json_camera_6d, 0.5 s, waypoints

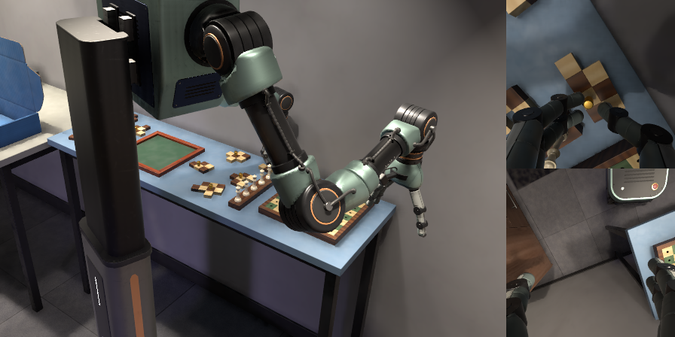R 334 107 1216, -3 87 49, -57 -42 70, 126, tips 0 -75 146, 12 74 147, -12 74 147. L 79 -21 1809, -3 87 50, 96 -11 24, 15, tips 0 17 145, 12 -15 147, -12 -15 147. Base. Camera 919, 3 -87 -49
{"right": {"position": [0.334, 0.107, 1.216], "rotation": [-0.819, 0.262, -0.510, -0.573, -0.419, 0.705], "gripper": 0.126, "thumb": [0.000, -0.075, 0.146], "index": [0.012, 0.074, 0.147], "middle": [-0.012, 0.074, 0.147]}, "left": {"position": [0.079, -0.021, 1.809], "rotation": [-0.262, -0.485, 0.834, 0.965, -0.107, 0.241], "gripper": 0.015, "thumb": [0.000, 0.017, 0.145], "index": [0.012, -0.015, 0.147], "middle": [-0.012, -0.015, 0.147]}, "base": [0.000, 0.000, 0.000]}

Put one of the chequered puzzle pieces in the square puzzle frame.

{"right": {"position": [0.334, 0.107, 1.216], "rotation": [-0.819, 0.263, -0.510, -0.573, -0.419, 0.705], "gripper": 0.126, "thumb": [0.000, -0.075, 0.146], "index": [0.012, 0.074, 0.147], "middle": [-0.012, 0.074, 0.147]}, "left": {"position": [0.079, -0.009, 1.817], "rotation": [-0.262, -0.486, 0.834, 0.965, -0.108, 0.240], "gripper": 0.015, "thumb": [0.000, 0.017, 0.146], "index": [0.012, -0.015, 0.147], "middle": [-0.012, -0.015, 0.147]}, "base": [0.000, 0.000, 0.000]}
